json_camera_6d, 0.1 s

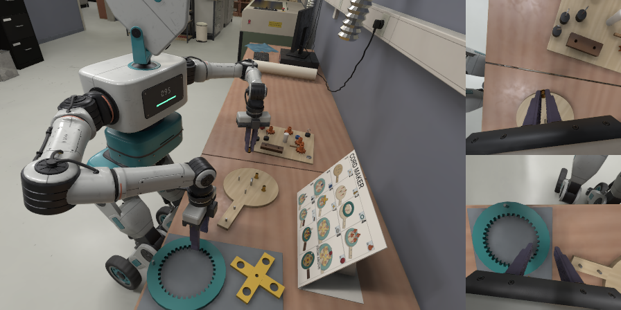R -101 251 793, -8 80 59, 30 -54 79, 56. L 71 -29 1118, -8 80 59, 98 -4 18, 11. Base. Camera 730, 8 -81 -59
{"right": {"position": [-0.101, 0.251, 0.793], "rotation": [-0.951, -0.241, 0.195, 0.299, -0.543, 0.785], "gripper": 0.056}, "left": {"position": [0.071, -0.029, 1.118], "rotation": [-0.169, -0.596, 0.785, 0.983, -0.041, 0.181], "gripper": 0.011}, "base": [0.000, 0.000, 0.000]}

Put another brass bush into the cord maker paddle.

{"right": {"position": [-0.101, 0.251, 0.793], "rotation": [-0.951, -0.241, 0.195, 0.299, -0.544, 0.784], "gripper": 0.056}, "left": {"position": [0.053, 0.000, 1.076], "rotation": [-0.170, -0.592, 0.788, 0.982, -0.039, 0.182], "gripper": 0.000}, "base": [0.000, 0.000, 0.000]}
